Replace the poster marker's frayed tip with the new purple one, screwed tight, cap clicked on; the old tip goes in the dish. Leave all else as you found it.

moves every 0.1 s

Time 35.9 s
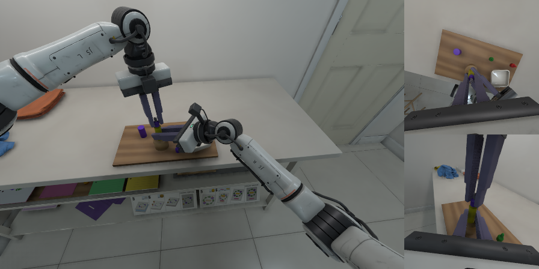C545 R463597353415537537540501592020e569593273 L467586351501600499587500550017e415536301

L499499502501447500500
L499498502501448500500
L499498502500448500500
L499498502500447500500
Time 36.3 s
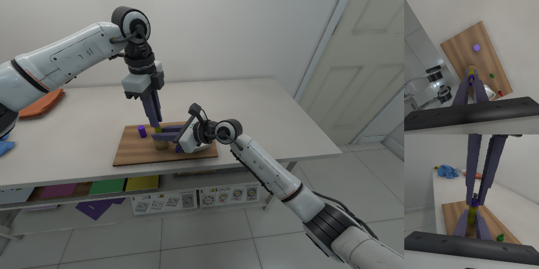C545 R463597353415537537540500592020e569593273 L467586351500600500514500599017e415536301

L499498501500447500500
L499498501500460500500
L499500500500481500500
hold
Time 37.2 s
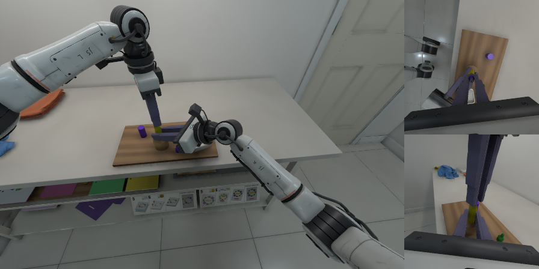C545 R463598352415537537540500592028e569593273 L467586352501600500458500591017e415537301

hold
hold
R502498500 L501499500
R511494496 L501494500
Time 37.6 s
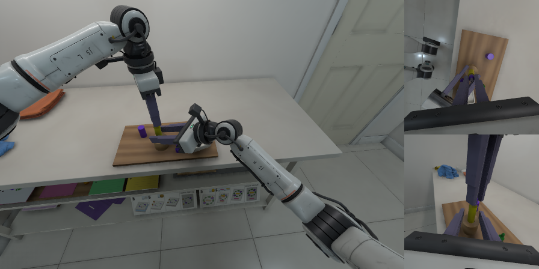C545 R463597352415537537540500592044e569593273 L467585352501600500458500591017e415537301

R521490490 L502490500
R530488483e513502497 L509489501500502500500e505486502
R536489477e534505483 L516491501500504500500e511483503
R536493469 L524494502500506500500e519489506
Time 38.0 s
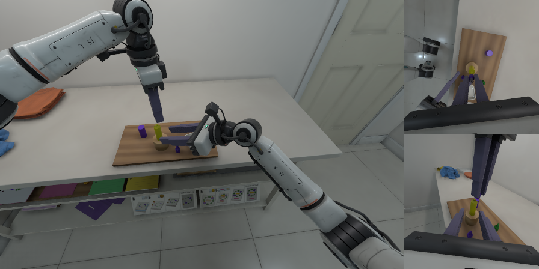C545 R476593345415538537540500591044e580595267 L471581352501600500461500592017e418532302

R532498465 L531498502501507500500
R525500469 L537500503501508500500
R518500476 L541501504501508500500
R510499487 L544507504500509500500
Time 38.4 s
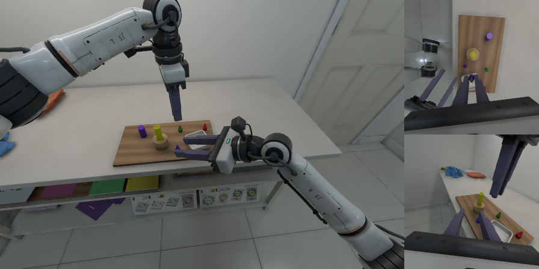C545 R487593332415537538541500591044e593597257 L487581353501600500472500596017e431530305

L543515503500510500500
L529529502501510500500
L513540502501509499500
L503538501501507499500
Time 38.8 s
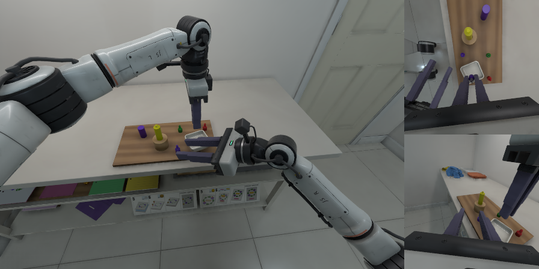C545 R488592331415537537540500592044e594597256 L500593354500600500487500599017e443535305

L500528500
L500515500500501500500
L500505500
hold
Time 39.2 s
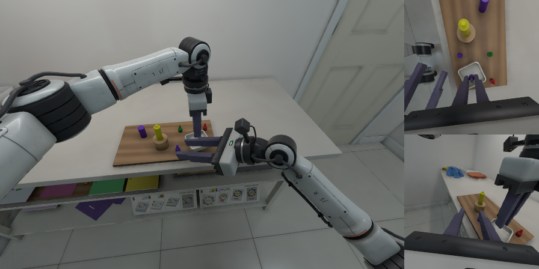C545 R488592331415537537540500592044e594597256 L500601354500600500490500600017e442539305

hold
L500508500
L500516500
L500518500
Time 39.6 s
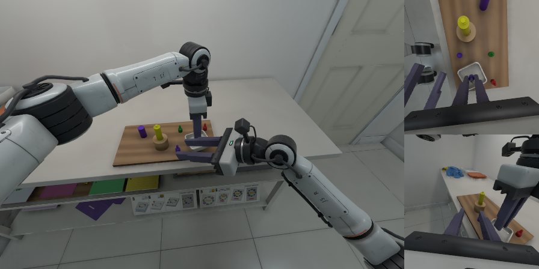C545 R488592331415537537540500592044e594597256 L500604354501600500490500600017e442541305

L500515500
L500512500
L500509500500500500512
L500505500
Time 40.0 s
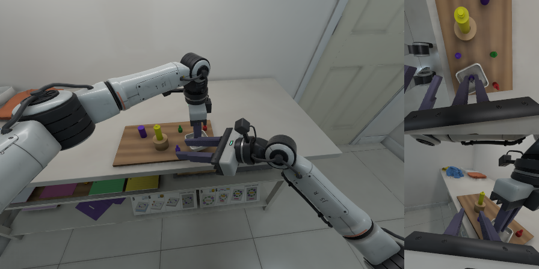C545 R488592331415537537540500592044e594597256 L500610354500600500490500600017e442543305

hold
L500500500
hold
hold
L500489500
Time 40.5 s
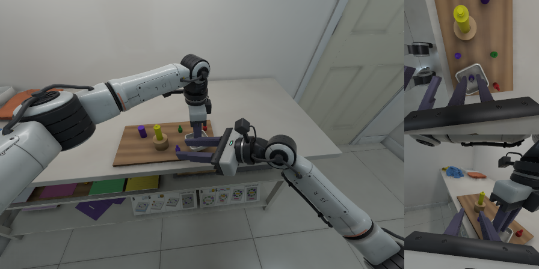C545 R488592331415537537540500592044e594597256 L500610354501600500490500600029e442544305

L499478500500501500500
L496470500500503500500
L491469500500507500509
L483475499500511500500
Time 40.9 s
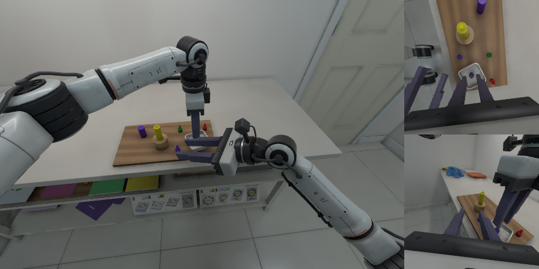C545 R488592331415537537540500592044e594597256 L498598354501600500496500600029e440538305

L476484498500515500500
L471492497500516500500
L471498494500516500500
L478502486499516500500
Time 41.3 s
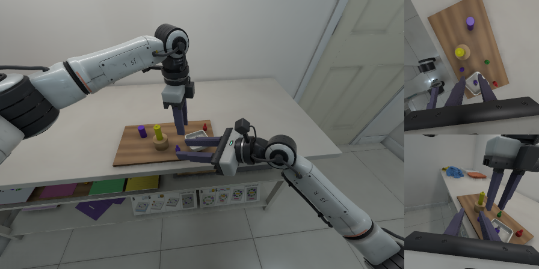C545 R488592331415537537540501592044e594597256 L486594352501600501519499598038e428536304

L487504479499516501500
L495510482500514501500
L499515489500511500500
R500501500 L500511495499506500500
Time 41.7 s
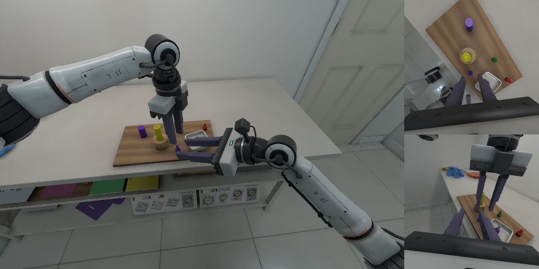C545 R488592331415537537540500592044e594597256 L483598345501600501540499592038e420539303

hold
hold
L500500500500500500500
L500501500500500500496
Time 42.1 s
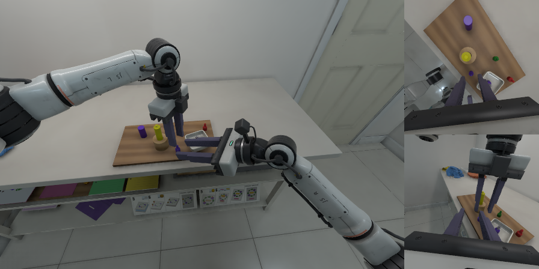C545 R488593331415537537540500592044e594597256 L483599345501600500541500591038e421539302

L499509500
L498518500
L498522500
L499521500
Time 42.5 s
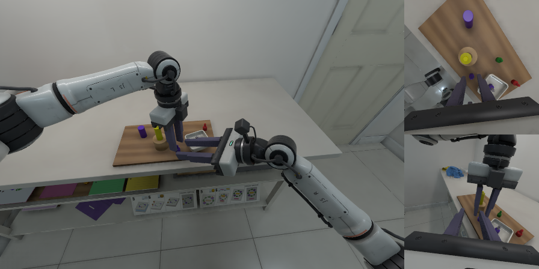C545 R488593331415537537540500592044e594597256 L482607345501600500541500591034e420543302

L500517500
L500513500
L500507500
hold
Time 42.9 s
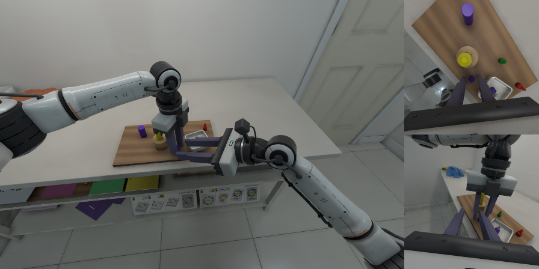C545 R488593331415537537540500592044e594597256 L482611345501600500541500591034e420545302

hold
L500500500500500501466
hold
hold
hold
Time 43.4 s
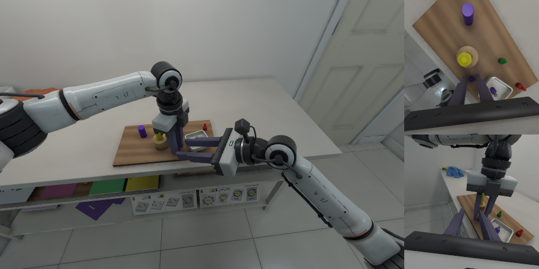C545 R488593331415537537540500592044e594597256 L482611345500600500541500591029e420545302

hold
hold
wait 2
L500489500
L500477500500499500500
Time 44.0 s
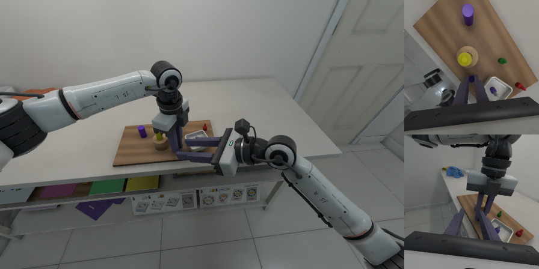C545 R488593331415537537540501592044e594597256 L482609345500600500541500591017e420544302

L500467501500493500500
L500463500500487500500
L500460500500484500500
R499500501 L499460500499483500500
